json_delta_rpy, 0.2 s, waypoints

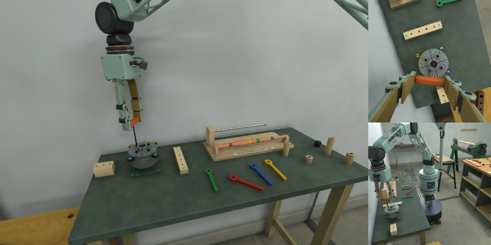R 774 -568 1068, 0 0 -100, 43 90 1, 73. Base. Camera 699 93 1325, -17 -90 -40, -98 21 -4

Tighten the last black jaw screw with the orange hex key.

{"arm": {"position": {"x": 1.3, "y": 0.6, "z": 13.0}, "rotation": {"roll": 0.0, "pitch": 0.0, "yaw": 3.5}, "grip": 0.36}}
